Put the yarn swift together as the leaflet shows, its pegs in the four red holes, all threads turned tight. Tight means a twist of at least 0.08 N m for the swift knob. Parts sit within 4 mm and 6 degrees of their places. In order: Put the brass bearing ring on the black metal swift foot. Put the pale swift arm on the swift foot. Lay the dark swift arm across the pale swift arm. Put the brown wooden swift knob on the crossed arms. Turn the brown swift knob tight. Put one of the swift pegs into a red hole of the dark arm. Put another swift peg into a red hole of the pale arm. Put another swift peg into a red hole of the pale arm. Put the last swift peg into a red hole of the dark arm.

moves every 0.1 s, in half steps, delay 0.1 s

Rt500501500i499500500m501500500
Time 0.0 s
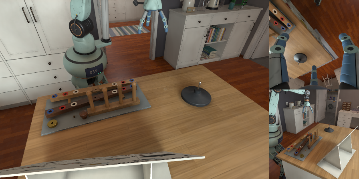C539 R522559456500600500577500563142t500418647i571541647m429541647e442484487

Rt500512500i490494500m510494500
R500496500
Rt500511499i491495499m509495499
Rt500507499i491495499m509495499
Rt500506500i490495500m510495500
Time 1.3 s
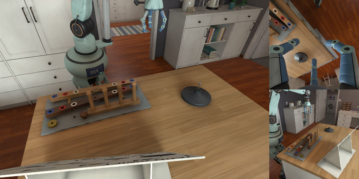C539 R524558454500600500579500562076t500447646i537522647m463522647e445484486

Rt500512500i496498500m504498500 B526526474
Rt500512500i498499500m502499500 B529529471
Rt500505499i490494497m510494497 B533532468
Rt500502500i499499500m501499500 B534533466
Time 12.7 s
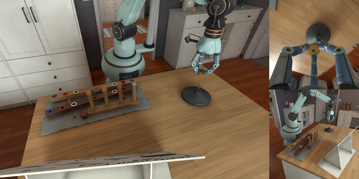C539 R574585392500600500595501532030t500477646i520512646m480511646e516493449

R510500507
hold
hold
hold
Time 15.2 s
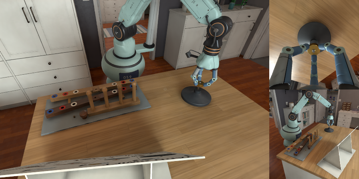C539 R579604394498600499594502534030t500476646i520511646m480511646e523499445

R500528500
R500526500t500511496i488492494m512491494
R500520500t500504499i496497499m504497499
R500512500t500499500i501500500m499501500
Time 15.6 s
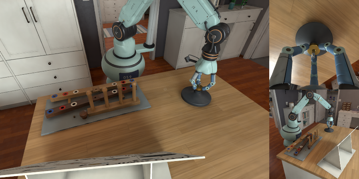C539 R579610394498600499594502534031t500476646i520511646m480511646e525501443

R500506500t500497500i503502500m497502500
Rt500495500i504502500m496502500
Rt500494499i506504500m494503500
Rt500496500
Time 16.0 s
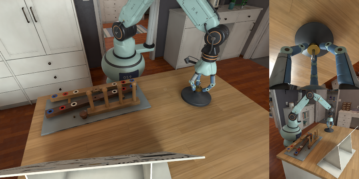C539 R579611394498600499594502534039t500472647i524513646m477513646e525501443

Ri503502500
R500494500
R500470500499500501500
R496446501499500504500m500500501
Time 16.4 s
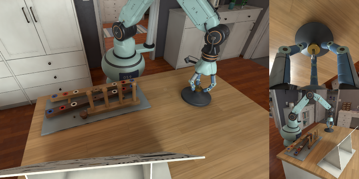C539 R579610394498600499594502534047t500469647i527516646m473515646e525501443

R479436502497500509500
R459440502497500509500
R431460502497500509500
R408484503499500510500
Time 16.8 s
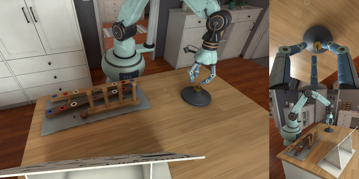C539 R572597394494600496594507534047t500469647i527516646m472515647e520496447

R397492503499500510500
R391492503497500511500
R388492503496500510500
R390494504496500510500
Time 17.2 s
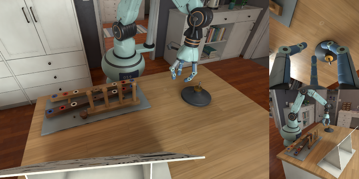C539 R549596395487599494593514534047t500469647i527516646m473515647e510489452

R393496504497500511500
R391498503497500511500
R391498503497500511500
R391498503497500511500
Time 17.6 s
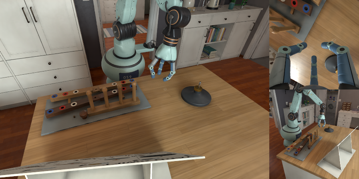C539 R526595395480598492592521533047t500469647i527516646m473515647e500484459

R388500503497500511500
R388502503497500511500
R388500503497500511500
R391500503496500510500
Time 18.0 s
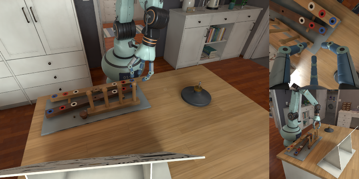C539 R501595396474596490590528533047t500469647i527516646m473515647e493481464

R391504503496500510500
R391508503497500511500
R391512503497500511500
R388514503497500511500
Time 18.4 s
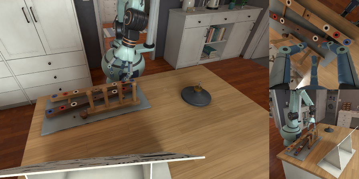C539 R478596396468594488588535532047t500469647i527516646m473515647e490480468

R391518503497500511500
R393520501496500513500
R391522503496500513500
R394520503496500510500
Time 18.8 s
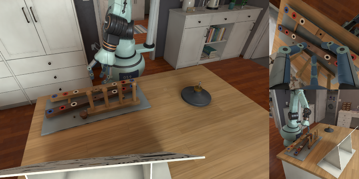C539 R454600397461591486585542531047t500469647i527516646m473515647e488480466

R414516503497500509500
R438512501497500509500
R466506500
hold
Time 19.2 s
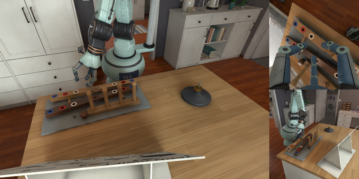C539 R437603397456589484583546531047t500469647i527516646m473515647e485482461

R500500500
hold
R500506500
R500522506500502500500
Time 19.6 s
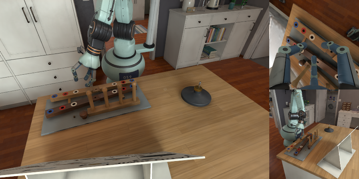C539 R437603397456588484583547530047t500469647i527516646m473515647e485482460

R502540510501502499500
R502550510
R502550507
R501546504499500499500
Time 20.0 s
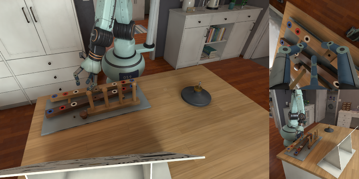C539 R437612399456589485583546530047t500469647i527516646m473515647e483484455

R501536501
R501522501
hold
hold
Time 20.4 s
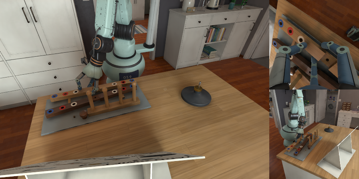C539 R437618399457589485584546530047t500469647i527516646m473515647e482487448

Rt500505500i495497501m505497500
Ri492495501
Rt500505500i496498500m505497499
Rt500505500i495497500m500500499
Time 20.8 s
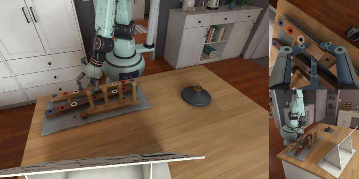C539 R438618399457589485584546530038t500473647i523513647m475514647e482487448

Rt500502499i496498498m504498498
Rt500506497i489494495m512494495
Rt500511495i482490491m520490492
Rt500514494i477488488m524488489
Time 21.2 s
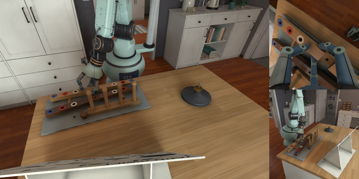C539 R437618399457589485584546530032t500478645i522511646m476511646e482487448

hold
hold
hold
hold
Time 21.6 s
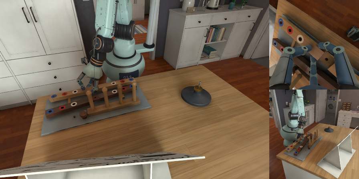C539 R437618399456589484583546530026t500484642i522508646m477509646e482487448

R500474500m522491489
R503444500
R514420500500496500500t500504498
R531412497500492500500m523493489
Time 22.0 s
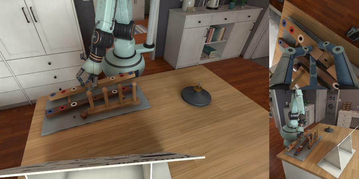C539 R438610399456589484583546530024t500487641i521507646m477508646e483484454

R559422494500486500500
R582436490501482501500i477493489
R593450490501478501500
R597456489500476500500
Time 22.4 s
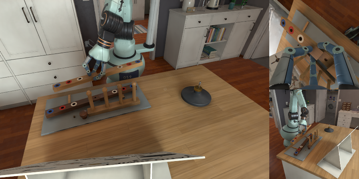C539 R454593398457588478578548541024t500487641i521507646m477508646e489479474

R599460490500476500500
R602460490500476500500
R602464490499476499500i477494489
R600470489500476497500
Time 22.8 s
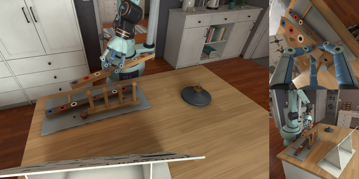C539 R473586396460587472570549552024t500487641i521507646m477508646e488478481

R603478489501476499500
R607484487500476500500
R607492487499476499500m524494488
R609498489499474499500t500502499i477494488
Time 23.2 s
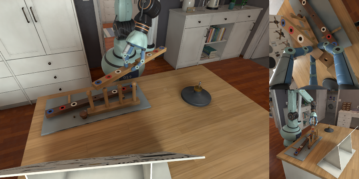C539 R496581394466587465560549563024t500487641i521507646m477508646e486478481

R606500489500476500500
R609500489501476499500i476494488
R606502489500476497500
R606502489499476499500
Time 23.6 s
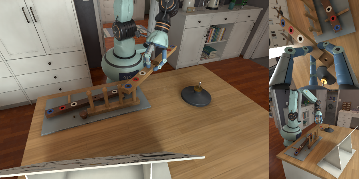C539 R519581392472587459547549573024t500487641i521507646m477508646e490479474

R606502489499476499500t500502500
R609504489499476499500i476495488
R607510490499476499500
R605514490499476499500
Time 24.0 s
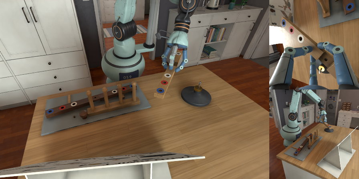C539 R542582389480587454534550580024t500487641i521507646m477508646e498481467

R605520490499474499500
R603524489499476499500m524494488
R603526489499476499500
R603528489499476499500m524495488
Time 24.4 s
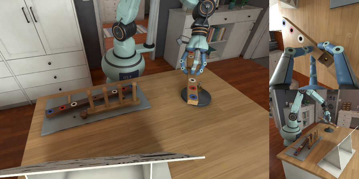C539 R565586387488586451519551584024t500487641i521507646m477508646e509486460

R600528489499476499500
R597528489500476497500i476495488
R582524490500480497500
R562518493499486499500
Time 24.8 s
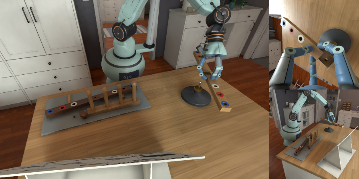C539 R586592385497586449505551586024t500487641i521507646m478509646e522493455

R534508497499492499500i476496488
Rt500501500m524495489
hold
hold
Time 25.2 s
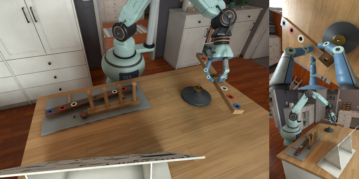C539 R592594384500586448501552586024t500487641i521508646m477509646e527496453

R484500499499500499500i476496489m524496489
R467502499494500497500
R450508496t500499500i477496489
R445514497m523496490
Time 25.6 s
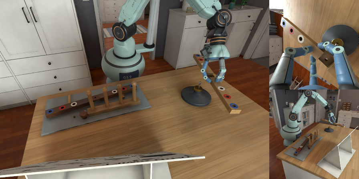C539 R588594384501584446501554584024t500488641i522508646m478509646e525495454

R452514498t500499501i477497489
R465512499t500500501i475496488m524495489
R480510500i474495487m525494488
R493512502
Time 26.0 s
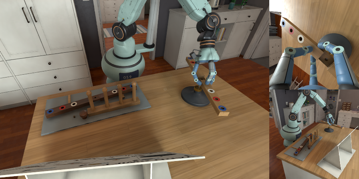C539 R579597383501584446501554584024t500487641i522508646m478509646e520492454

R500512500i475496488m524495489
R500512500t500499501i476497489m523496490
Rt500498501i477497490m522496490
Rt500497501
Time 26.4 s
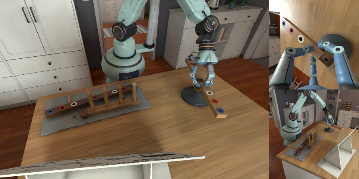C539 R578600383501584446501554584024t500488642i521508646m478509646e521493453

Ri478498490m521497491
hold
R500500500t500501500i475495488m525494488
R500506500t500502499i474495487
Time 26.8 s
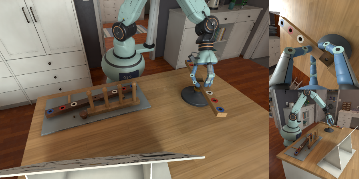C539 R578600383501584446501554584025t500486642i521508646m477509646e521493453

R500510500t500505498i478491489m522491489
R500512500
R499510501500500500500
R499508501i478493489m523492489
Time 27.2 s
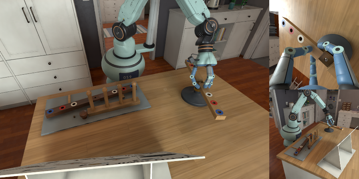C539 R578602383501584446501554584024t500487642i521507646m477508646e521493453

R500506500t500502499m523493489
R500504500i478494489m522494489
Ri478495490m522494490
R500500500
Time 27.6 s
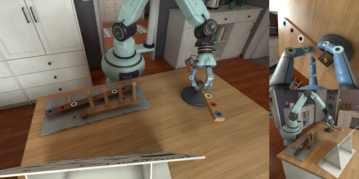C539 R578603383501584446501554584023t500487641i521507646m477508646e522494452

Ri478495489
R500500500m523494489
R500506500
R500514500i477495489
R500516500
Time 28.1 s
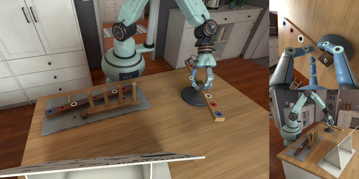C539 R578604383501584446501554584023t500487641i521507646m477508646e522494452

R500514500i483494492m517494492
R500510500t500501500i494499498m506498498
R500508500t500499500i501500500m499501500
Rt500497500i503502500m497502500
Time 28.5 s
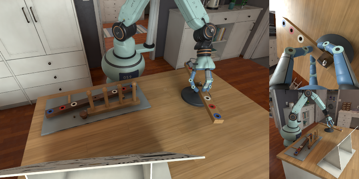C539 R578607383501584446501554584024t500487641i522507646m477508646e524495451

Rt500494501i504503500m496503500
Rt500488503i506507500m495506500
Rt500484504i504507500m497506500
Rt500488504i502505500m500504500
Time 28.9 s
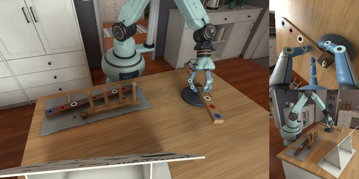C539 R578607383501584446501554584034t500481642i526510646m473511646e524496451

R500492500i500503500
R500466500500504500500
R500438500500510500500
R500412500500516500500t500499500
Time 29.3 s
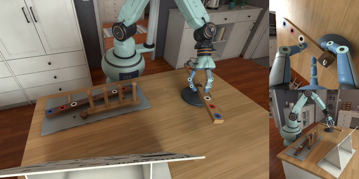C539 R578605383500584446502554584046t500469646i527515646m472515646e523495452

R494402500501518501500
R475410500501520501500
R449430498501520501500
R421462495503520500500
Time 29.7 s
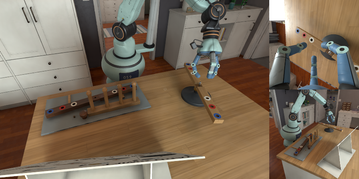C539 R576585383493584447513554583047t500468646i527515646m473515646e516489457

R401486496503520500500
R391498494501520501500
R391500494501518501500
R392500496501518501500
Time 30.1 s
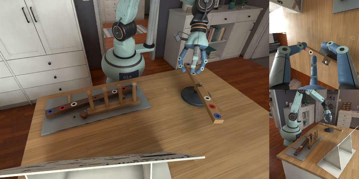C539 R555580383486585450525552581047t500468646i527515646m473515646e505484461

R392500496501520501500
R392500496501520501500
R391500494501518501500
R390500496501518501500
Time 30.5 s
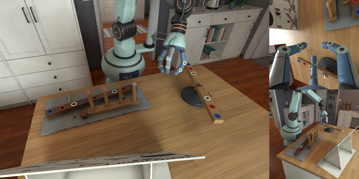C539 R532580381479586453536551578047t500468646i527515646m473515646e496481466

R390500496501520501500
R391500494501520501500
R391498494500518500500
R392498496500518500500
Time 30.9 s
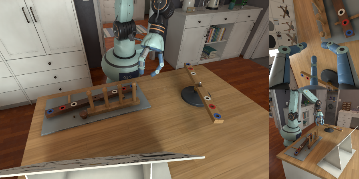C539 R507580380473586457547550572047t500468646i527515646m473515646e491479472

R390500496501520501500
R391500494501520501500
R390500493501518501500
R391500494501518501500
